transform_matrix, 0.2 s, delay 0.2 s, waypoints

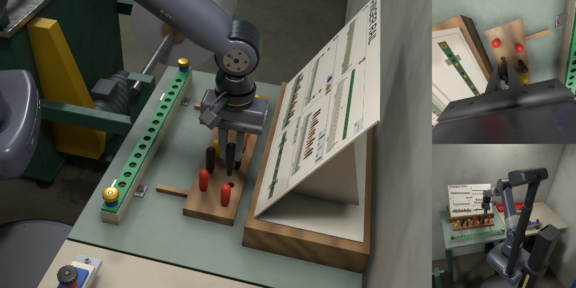R 553 -150 114, 1 -1 -100, -92 40 -1, 17. Base. Camera 389 -804 745, 15 72 -67, 99 -16 4
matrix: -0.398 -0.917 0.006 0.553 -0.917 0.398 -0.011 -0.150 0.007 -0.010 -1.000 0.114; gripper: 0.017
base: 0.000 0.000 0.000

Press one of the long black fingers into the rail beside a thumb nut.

matrix: -0.398 -0.917 0.005 0.522 -0.917 0.398 -0.010 -0.148 0.007 -0.008 -1.000 0.145; gripper: 0.009
